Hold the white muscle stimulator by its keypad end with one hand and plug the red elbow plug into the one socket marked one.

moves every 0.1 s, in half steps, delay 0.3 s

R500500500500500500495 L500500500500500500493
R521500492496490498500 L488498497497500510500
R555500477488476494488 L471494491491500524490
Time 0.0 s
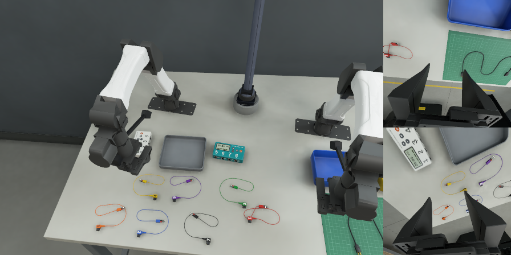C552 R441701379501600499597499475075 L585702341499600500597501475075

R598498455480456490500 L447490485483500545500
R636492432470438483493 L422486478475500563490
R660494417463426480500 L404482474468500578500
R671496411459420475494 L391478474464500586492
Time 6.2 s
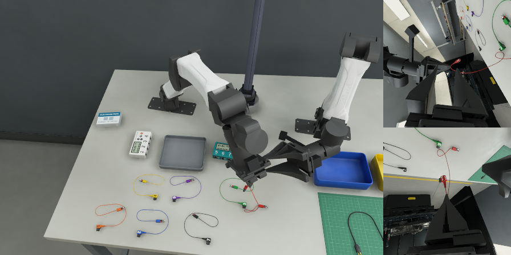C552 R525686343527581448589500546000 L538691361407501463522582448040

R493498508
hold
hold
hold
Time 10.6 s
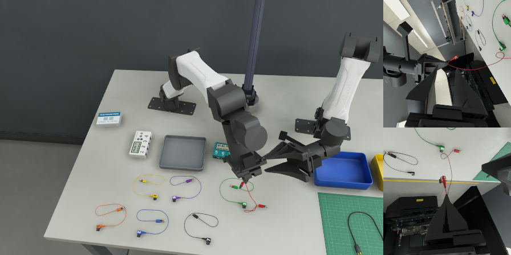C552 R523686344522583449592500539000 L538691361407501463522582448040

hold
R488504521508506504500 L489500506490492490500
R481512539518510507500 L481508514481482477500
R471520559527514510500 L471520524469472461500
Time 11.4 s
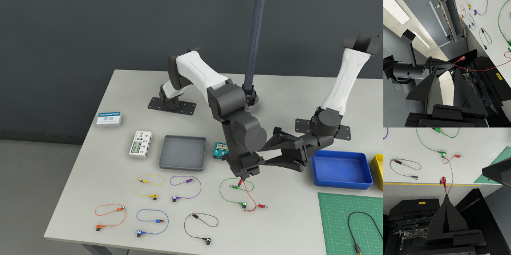C552 R521687348519586453593499536000 L533687366408501460527575439040

L496562495454432427500
L506550488457436435500
L514536482461444444500
R496498505501504502500 L522520476470456460500
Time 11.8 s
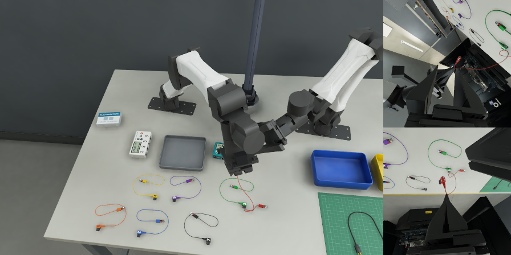C552 R518690356512593464595499531000 L524693375418514445554552433040

R496498505
hold
hold
hold
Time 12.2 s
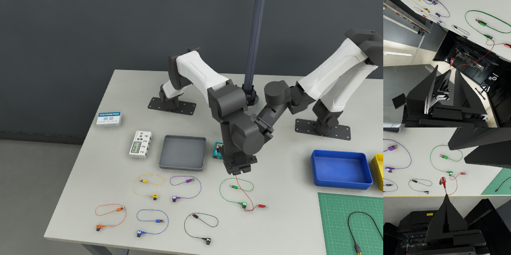C552 R517691358511594466596500530000 L522698375436521426576525440040

hold
hold
hold
hold
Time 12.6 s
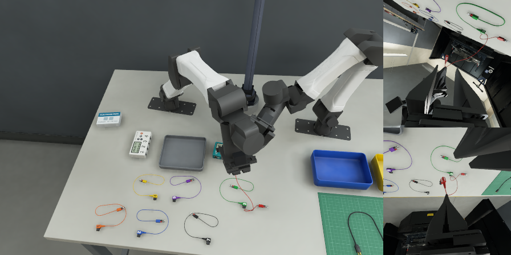C552 R517691358511594467596500529000 L524698374441521422580521444040

hold
hold
hold
hold
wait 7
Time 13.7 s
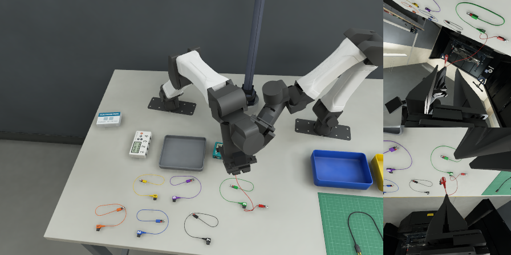C552 R517691358511594467596500529000 L524698374441520422581521445040

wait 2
L489508481505498496488
L475510466509498496480
L463514457512498496500
L461516461514500495500
L471518474
hold
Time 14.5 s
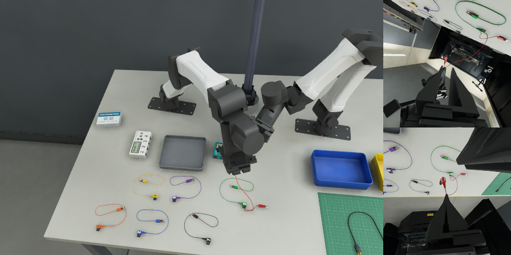C552 R517691358511594467596500529000 L523699371443521421582520446020

hold
hold
hold
hold
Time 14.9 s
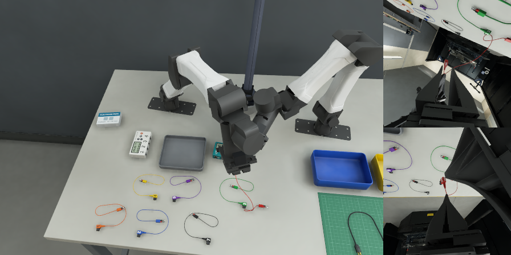C552 R517691358511594467596500529000 L518700365444526421583521448020

hold
hold
hold
hold
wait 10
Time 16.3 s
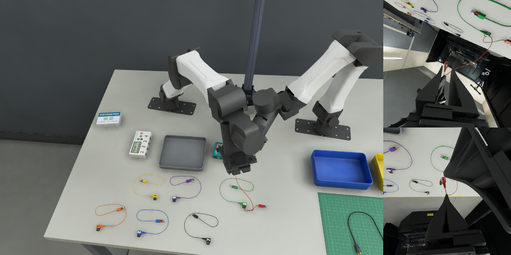C552 R517691358511594467596500529000 L518700366443526422582521447020

hold
L491498494497504500500
L483494487494504499500
L477492482493506500500
L476490481
L481490484
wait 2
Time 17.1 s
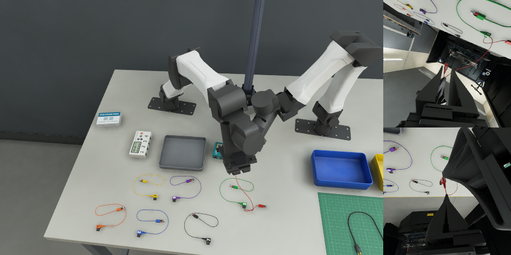C552 R517691358511594467596500529000 L517701364443527422582520447020

hold
hold
L494494499498502501480
hold
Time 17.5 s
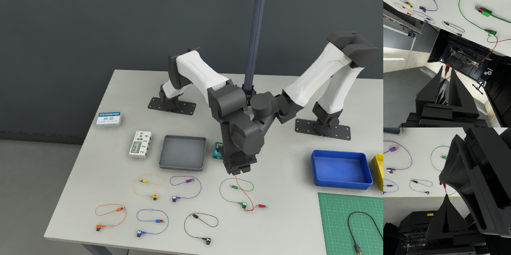C552 R517691358511594467596500529000 L516701363442525422582519446020

hold
hold
L496496498
hold
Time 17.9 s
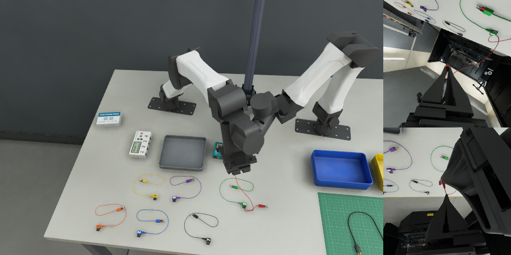C552 R517691358511594467596500529000 L515700363442525423581520445007

hold
R498496501500502500513
hold
hold
hold
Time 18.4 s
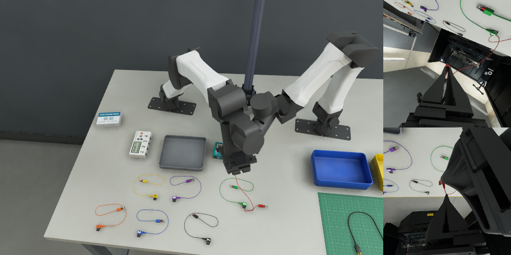C552 R517691358511594467596500529000 L515700362442525423581520445007

R494484512497502500500
R485460531489502496500
R463442557484504492512
R432440580480508490500
R402462590486514491529 L500480497
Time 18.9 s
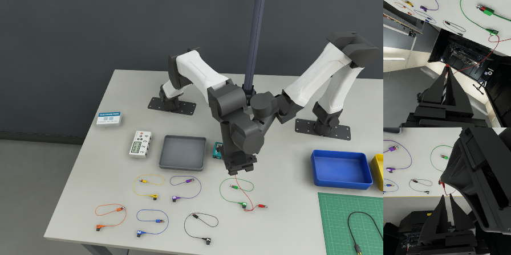C552 R517690358511594466596500529013 L515700363442525423581520445007

R381496588492520493500 L510452493
R369522585502524496518 L523418488
R367538586508524497500 L535392484
R368546590512522499513 L544386485
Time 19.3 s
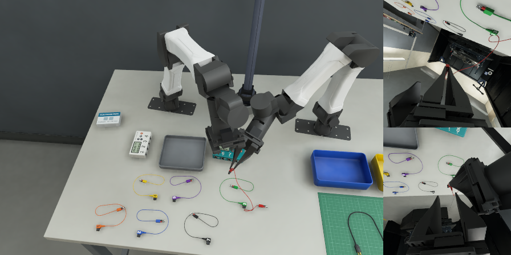C552 R507683371512592462596499527044 L515700362442525423581520445007

R367552593513520498500 L549390489
R370558596514518499500 L553396491506504485500
R370560596514516499500 L554400490
R374564596514514499500 L554408502512508479500
